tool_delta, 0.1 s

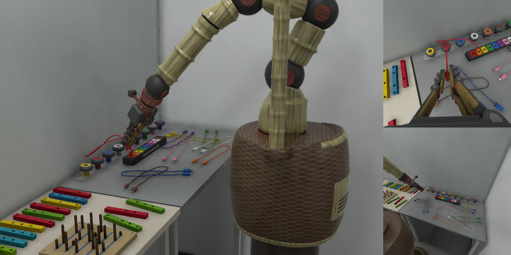R -240 576 1824, -45 81 39, 65 0 76, 11. Base. Camera 734, 0 28 96, 100 0 0

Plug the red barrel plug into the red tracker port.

R517495512501515499489 B500500500
